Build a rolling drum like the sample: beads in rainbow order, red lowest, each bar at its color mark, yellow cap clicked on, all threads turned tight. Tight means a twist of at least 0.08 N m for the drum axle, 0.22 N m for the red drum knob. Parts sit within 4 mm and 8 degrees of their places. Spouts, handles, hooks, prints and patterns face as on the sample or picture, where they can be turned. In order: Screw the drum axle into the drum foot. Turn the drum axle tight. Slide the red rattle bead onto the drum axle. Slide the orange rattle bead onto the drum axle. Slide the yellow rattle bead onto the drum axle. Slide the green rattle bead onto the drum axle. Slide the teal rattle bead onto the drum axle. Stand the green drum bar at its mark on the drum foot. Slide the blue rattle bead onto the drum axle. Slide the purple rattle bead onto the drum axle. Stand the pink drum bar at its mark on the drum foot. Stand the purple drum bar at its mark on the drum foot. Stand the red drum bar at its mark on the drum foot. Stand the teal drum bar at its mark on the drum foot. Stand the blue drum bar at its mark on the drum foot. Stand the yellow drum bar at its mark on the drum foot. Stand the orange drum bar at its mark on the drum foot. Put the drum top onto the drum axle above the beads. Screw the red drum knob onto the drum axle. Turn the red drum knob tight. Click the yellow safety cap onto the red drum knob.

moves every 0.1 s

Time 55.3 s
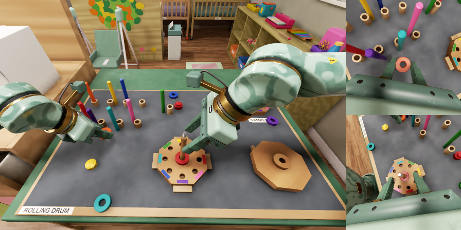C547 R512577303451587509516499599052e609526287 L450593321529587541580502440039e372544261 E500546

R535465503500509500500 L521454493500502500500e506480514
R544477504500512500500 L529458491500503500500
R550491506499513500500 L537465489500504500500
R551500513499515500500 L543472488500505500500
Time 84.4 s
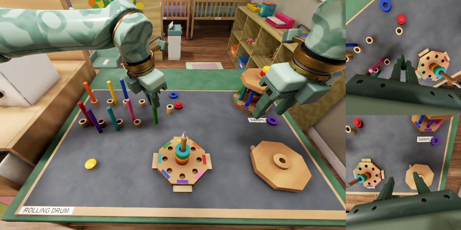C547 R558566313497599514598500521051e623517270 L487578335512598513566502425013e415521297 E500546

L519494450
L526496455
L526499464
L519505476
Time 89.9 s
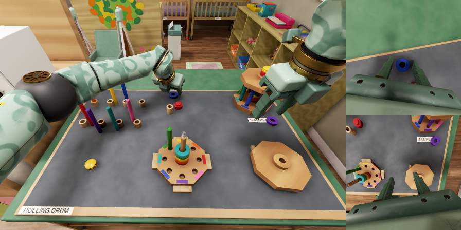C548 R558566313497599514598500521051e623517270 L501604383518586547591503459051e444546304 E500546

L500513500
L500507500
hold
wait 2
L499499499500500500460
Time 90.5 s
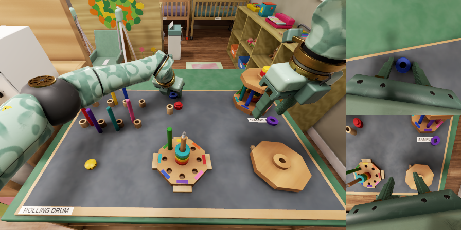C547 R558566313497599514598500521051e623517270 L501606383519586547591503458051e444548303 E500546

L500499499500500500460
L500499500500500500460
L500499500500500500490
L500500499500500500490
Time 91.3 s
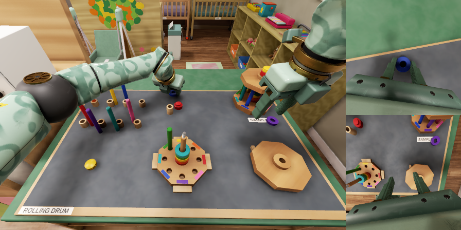C548 R558566313497599514598500521051e623517270 L501604383518586547591503459036e444547303 E500546

L502473474
L503472463
L503472457
L503473454
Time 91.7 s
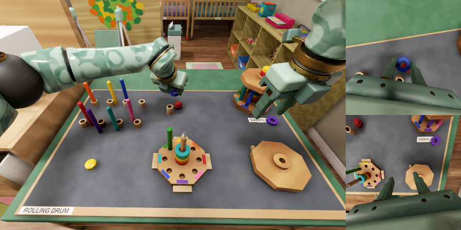C547 R558566313497599514598500521051e623517270 L503592369519586547591503459036e432537303 E500546

L503473453
L504473452
L504474452
L504474453e492475494
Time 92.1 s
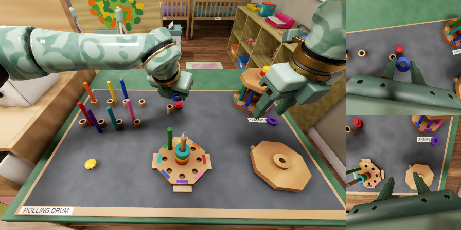C547 R558566313497599514598500521051e623517270 L505579346519586547591502459036e425527301 E500546

L504474453e496475494
L503474453e497478494
L503475453e499479494
L504477453e503478494
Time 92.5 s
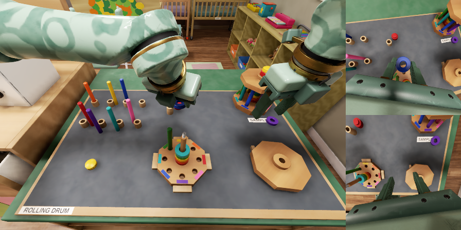C547 R558566313497599514598500521051e623517270 L506568326519586547591502459036e424517299 E500546

L505479454e505478495
L504485456
L503493458
L503504468
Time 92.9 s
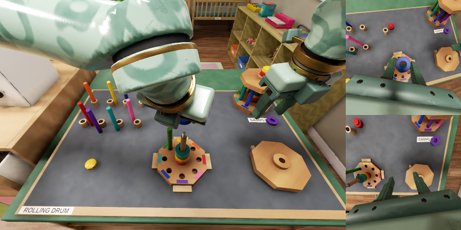C547 R558566313497599514598500521051e623517270 L508563308519586547591502459036e426510297 E500546

L502512483
L501513494
hold
L500501498
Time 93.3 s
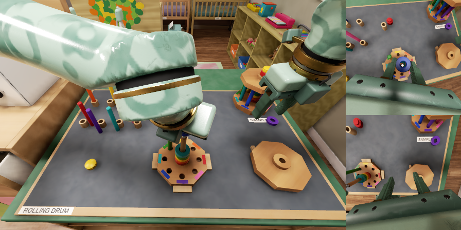C548 R558566313497599514598500521051e623517270 L508568305519586547591502459036e429511297 E500546

hold
hold
L499505499
L499510498
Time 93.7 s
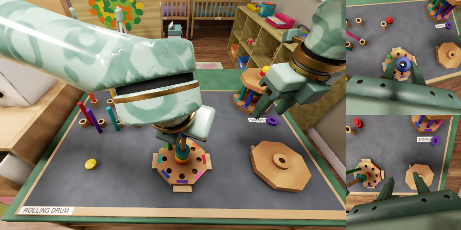C547 R558566313497599514598500521051e623517270 L508569305519586547591502459036e429512298 E500546

L499512498
L500513498
L500517499
L500521500
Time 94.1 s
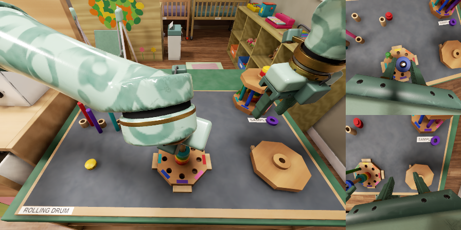C547 R558566313497599514598500521051e623517270 L508577304519586547591502459036e429515299 E500546

L500526500
L500528499
L500521499
L499513499
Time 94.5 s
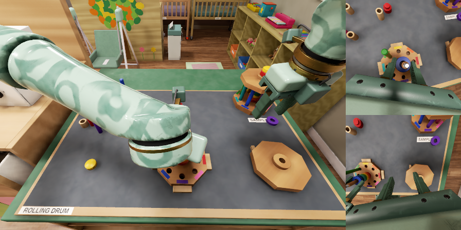C548 R558566313497599514598500521051e623517270 L508587304519586547591502459036e431522301 E500546

L499506499
hold
hold
R505504503501500500500 L500500500500500500510
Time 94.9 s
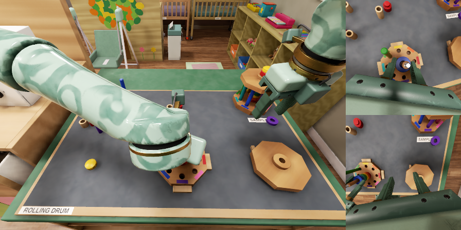C547 R558567314497599515598500521051e623517270 L508588304519586547591502459038e431523301 E500546

R511510509503499501500 L500498500500500500508
R518517515506497501500 L500490500
R524522520507496501500 L500480499
R528524524508495502500 L500467499
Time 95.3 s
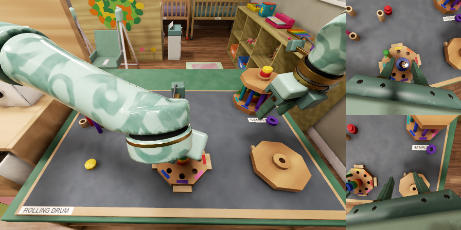C547 R567575321495597522597500526051e627522266 L508582304519586546591502459044e431520301 E500546

R529526526509495503500e515518482 L500457500
R530527525510495503500 L497452502499500500500
R530527526510495502500 L492454507498501501500
R530527526509495503500 L480475518494503503500
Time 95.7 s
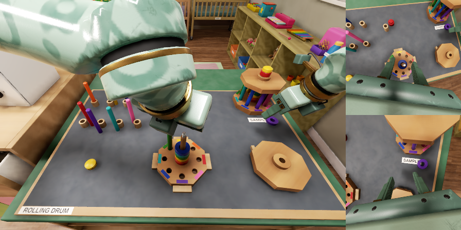C547 R580587333488593535594500533051e633531259 L505562307519588544591502457044e425510296 E500546

R530527526509495503500 L469498529490504505500
R528525525509496503500 L463510534488505506500
R525522521508496503500 L462512534488505506500
R519516515506497502500 L462512533489505507500
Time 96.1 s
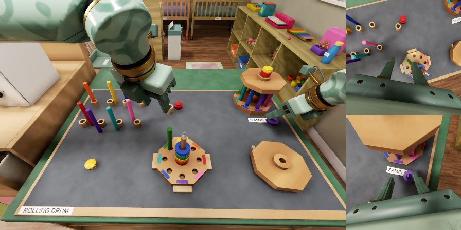C548 R591597342482588543592500539051e635537255 L491565319514595528588501452044e412514294 E500546

R512510510504498501500 L462512532490505507500
R505504505 L462512533490506507500
L462512533489506507500
L464512531490505507500
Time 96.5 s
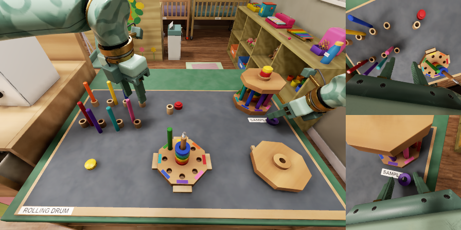C547 R595600344481587546591499541051e635538255 L472572336505600508583501444044e408517293 E500546

L468512528492504507500
L479514518495503505500
L491514508
L497509502500501501500
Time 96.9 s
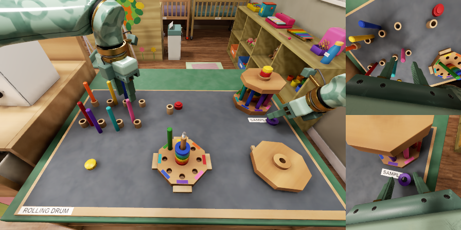C548 R595600344481587546591499541051e635538254 L464577343499600501581501441044e410519294 E500546

L499502500500500501500
hold
hold
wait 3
L501499499
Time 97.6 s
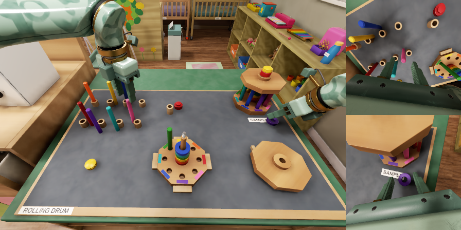C547 R594600344481587546591499541051e635538255 L464578343499600501581502441044e410519294 E500546

hold
hold
hold
R500508499
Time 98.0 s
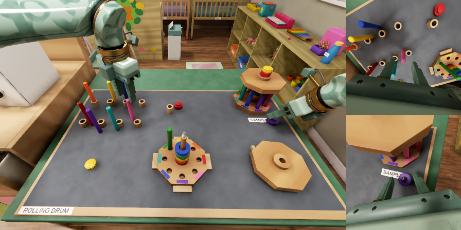C547 R594600344481587546591499541051e635538255 L464578343499600501581502441044e411519295 E500546

R500516499
R500517500
R499513500
R500507499
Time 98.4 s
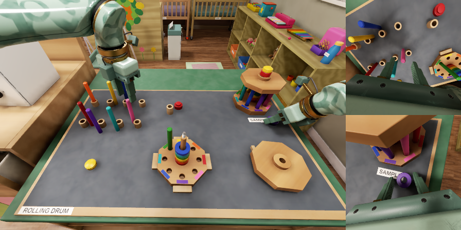C548 R594607344480587546591499541051e635540256 L464578343499600501581502441044e411519294 E500546

hold
hold
R500500499
R500500499500500500460
R500499499500500500460
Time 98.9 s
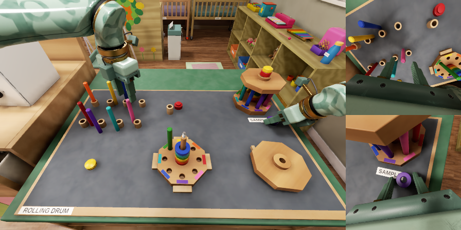C547 R594607344481587546591499541039e635540256 L464578343499600501581502441044e411519294 E500546

R500499499500500500461
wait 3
R500498500
R499490500
R498479499
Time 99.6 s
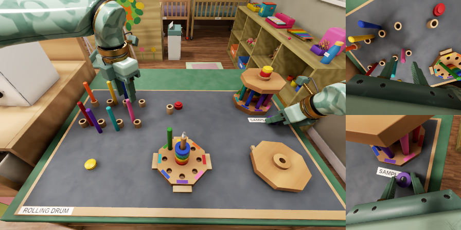C548 R594605344481587546591499541039e635540255 L464578343499600501581502441044e411519294 E500546

R493466496e502488494
R485458493
R474459488
R465466483
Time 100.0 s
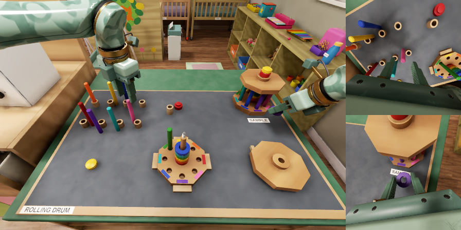C547 R588590342481587546591499540039e635536254 L464578343499600501581502441044e411519295 E500546

R458472480
R454478478
R452483478e492487516
R452486478
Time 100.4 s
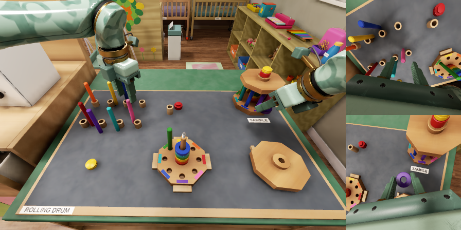C547 R568580333481587546592499540039e633531259 L464578343499600501581502441044e411519295 E500546

R452487477
R451487476
R451488477
R452488477e473480531
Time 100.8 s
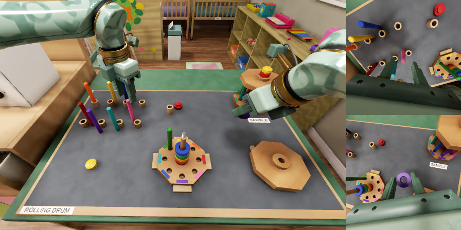C547 R549575324481587546592499540039e625525271 L464578343499600501581502441044e411519295 E500546

R452487477e468476530
R452487477e464480531
R453488477e458480529
R455489478
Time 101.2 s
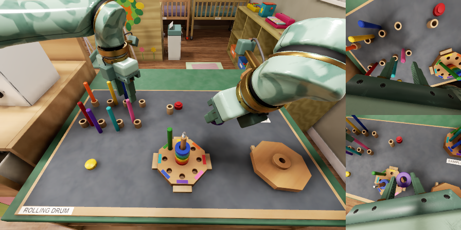C547 R525568312481587546592499540039e608514284 L464578343499600501581502441044e411519295 E500546

R458491480
R462494482
R472500487
R484505492
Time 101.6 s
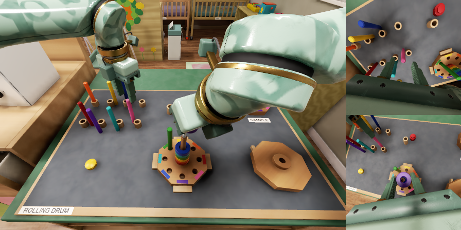C547 R509566305480587546591499540039e591509292 L464578343499600501581502441044e411519295 E500546

R494505496
hold
hold
hold
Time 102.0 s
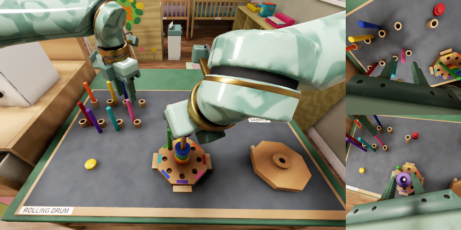C547 R507567304480587546591500541039e589509293 L464578343499600501581502441044e411519295 E500546

R500504500
R500509499
R500511499
R500512499
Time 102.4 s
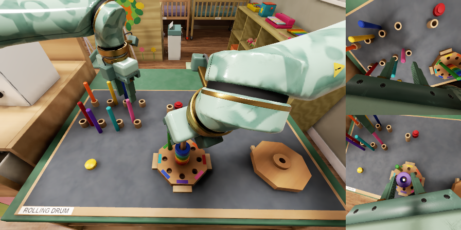C547 R507571304480587546591500541039e588511294 L464578343499600501581502441044e411519295 E500546

R500514499
R500517500
R500521500
R500524499
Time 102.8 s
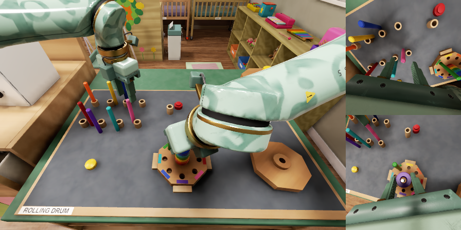C547 R507580304480587546591500541039e587515296 L464578343499600501581502441044e411519295 E500546

R500519499
R500511499
R500505499
hold
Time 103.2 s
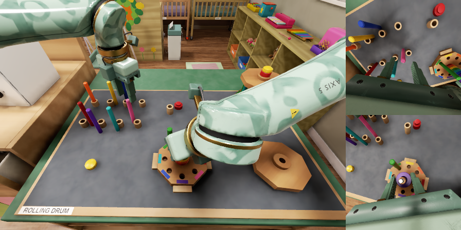C547 R507585304480587546591500541039e586519298 L464578343499600501581502441044e411519295 E500546

hold
hold
L500505500500500500486
L500512500
L500516499
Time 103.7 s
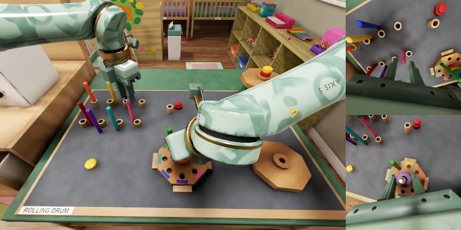C547 R507585304480587546591500541039e586519298 L464580343499600501581502441030e411520295 E500546

L500517499
L500513499
L500508499
L500504500
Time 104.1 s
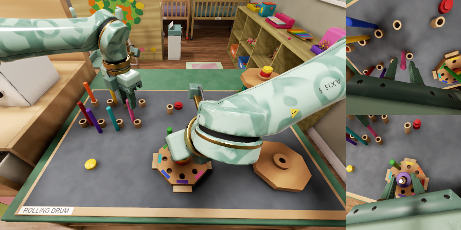C548 R507585304480587546591500541039e586519298 L464586343499600501581502441030e410524296 E500546

hold
hold
hold
R501500499500500500522 L500499499500500500470
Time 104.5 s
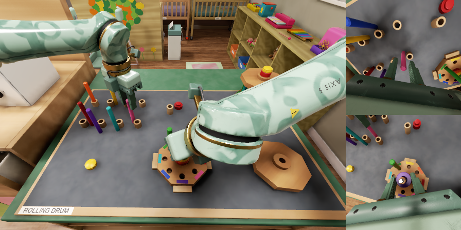C547 R507585304480587546591500541040e586519298 L464587343499600501581502441030e410524296 E500546

hold
hold
hold
R499495500
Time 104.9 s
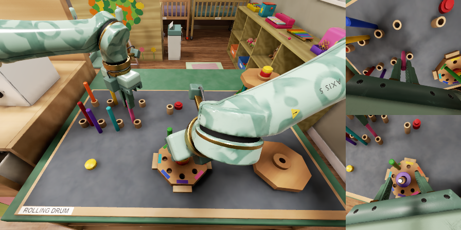C548 R508585304480587546591500541061e586519298 L464587343499600501581502441013e410524296 E500546

R500487500
R502476499 L500494499
R505465499499500500500 L500486499
R515462498497500499500 L502476493
